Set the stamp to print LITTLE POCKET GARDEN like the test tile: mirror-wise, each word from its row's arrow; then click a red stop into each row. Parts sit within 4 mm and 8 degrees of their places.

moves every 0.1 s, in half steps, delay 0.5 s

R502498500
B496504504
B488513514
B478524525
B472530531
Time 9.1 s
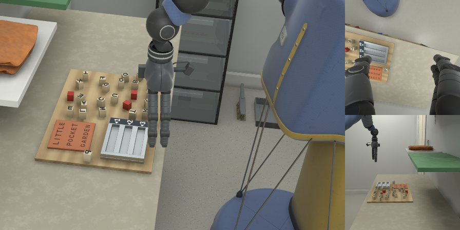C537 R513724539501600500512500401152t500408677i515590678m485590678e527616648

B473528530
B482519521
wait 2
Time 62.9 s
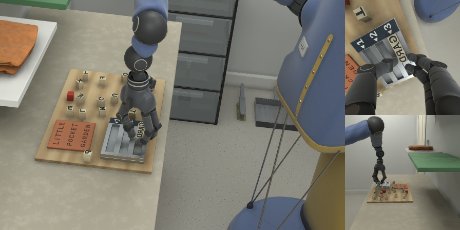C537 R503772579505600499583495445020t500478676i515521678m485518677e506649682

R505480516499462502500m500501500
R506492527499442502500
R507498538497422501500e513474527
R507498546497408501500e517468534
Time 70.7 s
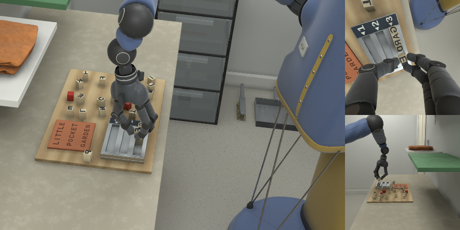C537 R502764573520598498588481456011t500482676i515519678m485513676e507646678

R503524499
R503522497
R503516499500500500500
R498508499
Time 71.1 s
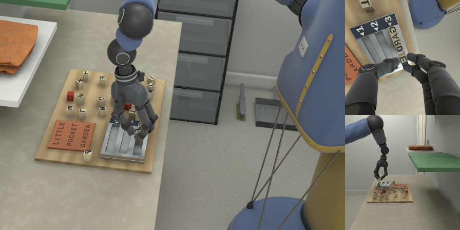C537 R502764573520598498586481453011t500482676i515519678m485513676e507646678

R496504501
R502504501500500506500
R508506502500500513500
R512506502502500526500
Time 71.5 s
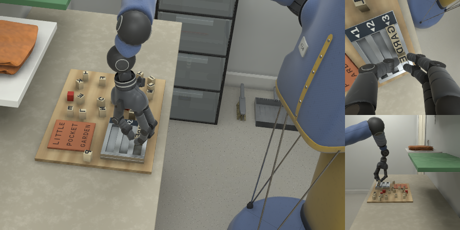C537 R502769573521598498585481451011t500482676i515519678m485513676e506650678

R516506501504500535500
R513502498502500526500
hold
R502498501499500502500
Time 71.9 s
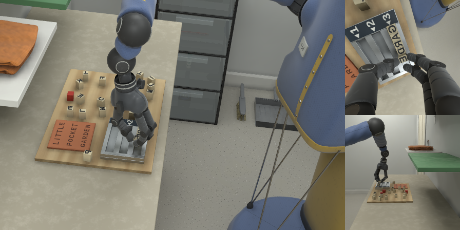C537 R502771574518598498585483451011t500482676i515519678m485513676e505651678

hold
hold
Rt500503499i500493498
Rt500501500i500498499
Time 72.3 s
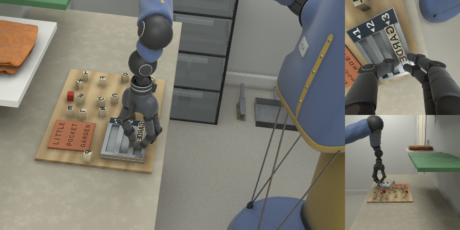C537 R503772574500600500587500450011t500482676i515519678m485513676e507647676

Rt500499500i500501500m500501500
Rt500498500i500502500m500502500
Rt500497500i500503500m500504500
hold
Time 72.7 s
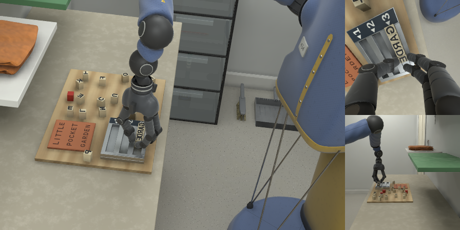C537 R503772574500600499587500450011t500482676i515519678m485513676e507647676

Rm500504500
Rt500498500m500505501
Rm500505502
R503486499e504490499
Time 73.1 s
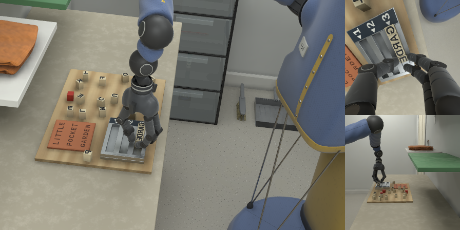C537 R503772574500600499587500450015t500480676i515521678m485514676e507647676

R502472501m500503501
R496464507
R489468515500496500500t500499500
R472480535502490501500
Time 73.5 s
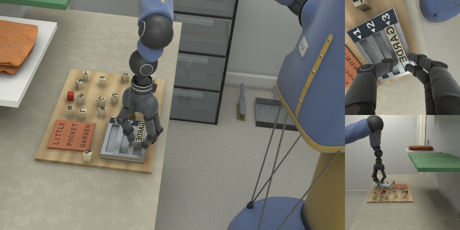C537 R503772574500600499587500450021t500478676i515523678m485519677e507647676

R458492554502484501500
R442498572500480500500e502496561
R434498584500478500500e504494568
R430500591502476501500e506496569
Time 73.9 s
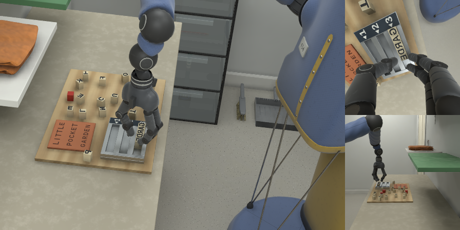C537 R503767575500600499587500451023t500477676i515523678m485522678e508643678

R431504587502476501500e505502564
R438508579502478501500e504504554
R445508569502480501500
R462508549502486501500
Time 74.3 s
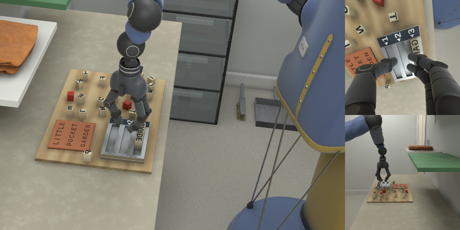C537 R492766588500600500592500462024t500476676i515523678m485522678e509641688

R478506529502492501500
R492502512
R499498502
hold
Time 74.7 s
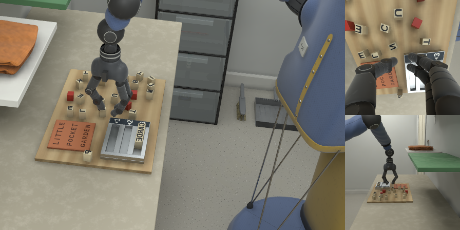C537 R478767606500600500598500478024t500476676i515523678m485522678e511640701

hold
R503504499499500502500
R504512499
R504520499
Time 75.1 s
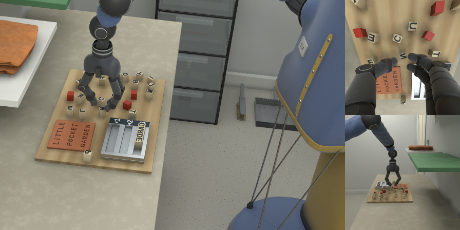C537 R473769612501600500599499483024t500476676i515523678m485522678e511641706

R505522497
R503518497500498500500
R503512499
R503506499
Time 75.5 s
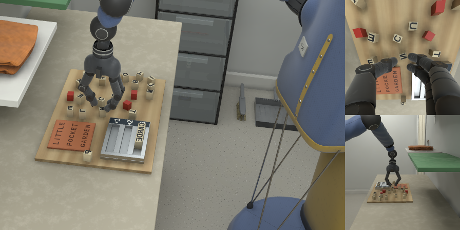C537 R473770612500600500599500483024t500476676i515523678m485522678e511642706

R503500499
hold
hold
Rt500503501i500495500m500496500
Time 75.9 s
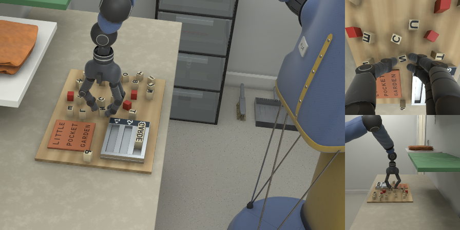C537 R474774612500600500599500484024t500476676i515523678m485522678e510644706

Rt500504501m500495500
Rt500504500i500494500
Ri500498500m500499500
Rt500504498i500496498m500498499
Rt500507497i500494497m500496498
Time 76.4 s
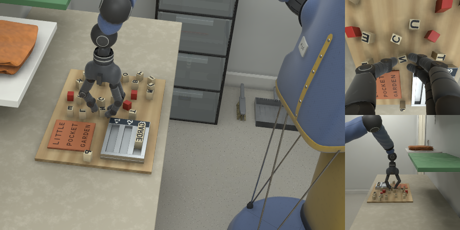C537 R474775612500600500599500484024t500476676i515523678m485522678e509645706

R503494499t500507497m500495498
R503480499i500494498
R503464499i500493498e509480505
R506446494500502500500t500505499e513472500
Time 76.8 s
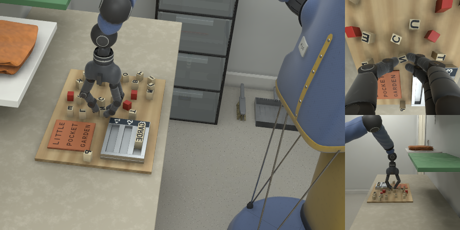C537 R474775612500600500599500484017t500479677i515519679m485518678e509645706

R514438483499504497500e513472493
R527452460499508496500
R540474439500512492500
R553492416502516488500
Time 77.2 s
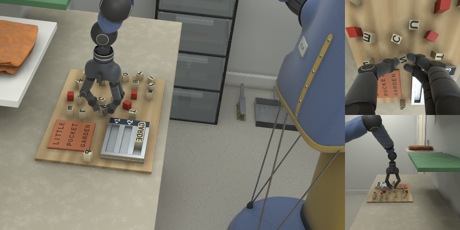C537 R474773612500600500599500484012t500482675i515519678m485514676e510644706

R562496400500518485500t500505498i500491497m500499500e484518424
R571500392500520485500e484520417
R571500392500520487500e486526418
R564504401502518488500e486530424
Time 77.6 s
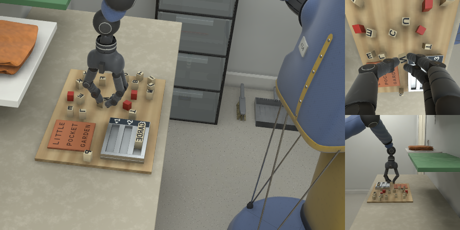C537 R477762607502600499598498480012t500482676i515519678m485513676e512638705

R555504417502516488500e489530434
R539504441500512492500e493522456
R526502464499506496500
R512498483499502497500
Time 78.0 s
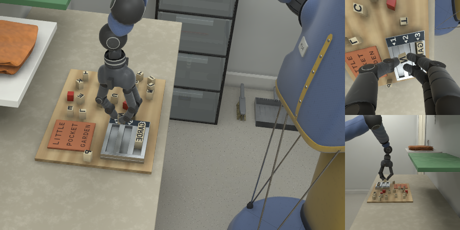C537 R491762586512599499594489467011t500482676i515519678m485513676e510641689

R506498494
hold
hold
R502504501501508498500
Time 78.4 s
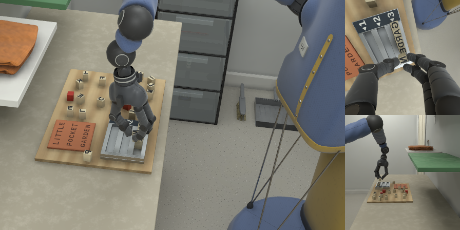C537 R501763570518598499589483457011t500482676i515519678m485512676e508645675

R503510503501514498500
R503518503501510498500
R504522501
R503520499
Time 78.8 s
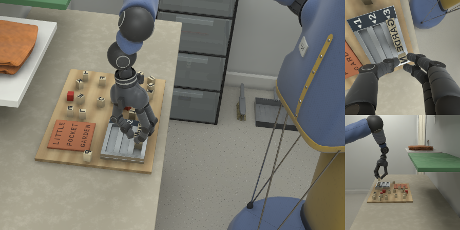C537 R502763569519598499588482457011t500482676i515519678m485512676e508646674

R503516499
R499508497
R496504499
R500504500500500506500
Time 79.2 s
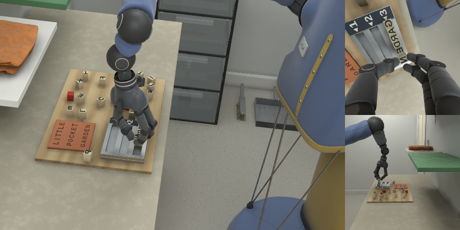C537 R502767570520598498585481451011t500482676i515519678m485512676e506649675

R508508502502500513500
R512506502502500520500
R513506500501500523500
R509502499501500517500
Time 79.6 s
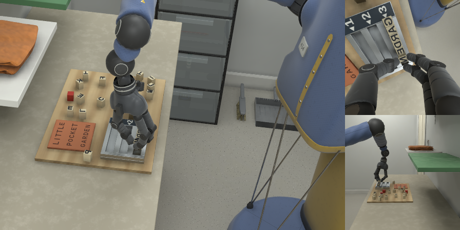C537 R501770569521598498585481451011t500482676i515519678m485512676e505651675

hold
hold
hold
hold
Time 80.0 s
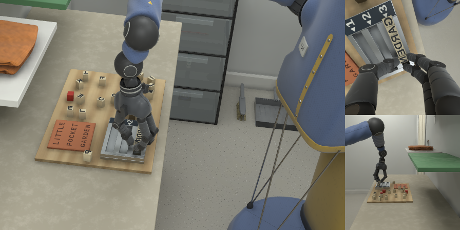C537 R502772570510599499587490451011t500482676i515519678m485512676e506650674

Rt500503499i500493498
Rt500501500i500497499
Rt500499500i500501500m500501500
Rt500498500i500502500m500502500
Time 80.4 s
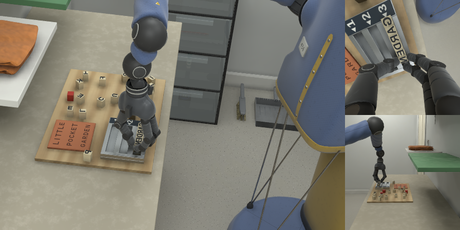C537 R503772570505600499587495451011t500482676i515519678m485512676e506649673

Rt500497500i500503500m500504500
Rt500497500i500503500
Ri500502500m500504501
Rm500505501
R503496499t500499500m500505501
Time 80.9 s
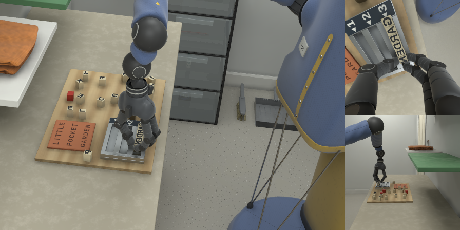C537 R503772570505600499587495451013t500481676i515520678m485513676e506649673

R503486499t500499500m500504501
R502474501m500503501
R495468496t500499500i500499500e509478499
R483470493e509482492
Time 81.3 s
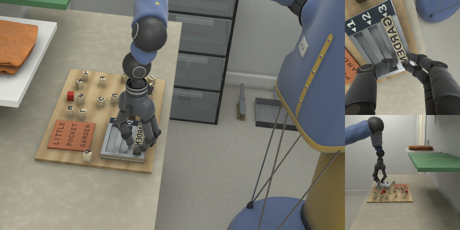C537 R503772570505600499587495451020t500478676i515523678m485517676e506649673

R461480484501502503500
R436492478501504503500
R411500470501506504500
R395506467501506504500e500516446
